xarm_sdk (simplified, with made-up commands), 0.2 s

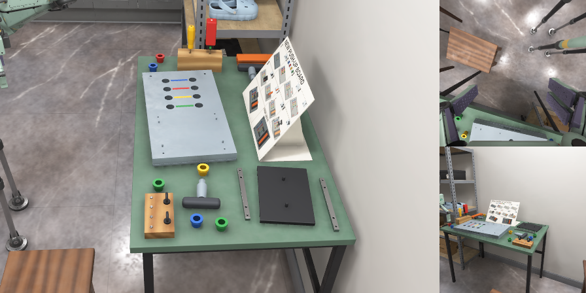R 207 -430 298, 0 0 -100, 0 100 0, 120. Base. Camera 142 -1921 1197, 38 66 -64, 89 -45 6
arm.set_servo_cartesian([206.7, -429.6, 298.0, -180.0, 0.0, 180.0])
arm.set_gripper_position(850)
base.move(0.0, 0.0, 0.0)

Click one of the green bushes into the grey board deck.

arm.set_servo_cartesian([207.1, -429.9, 297.9, -180.0, 0.0, 180.0])
base.move(12.1, -6.5, -0.3)
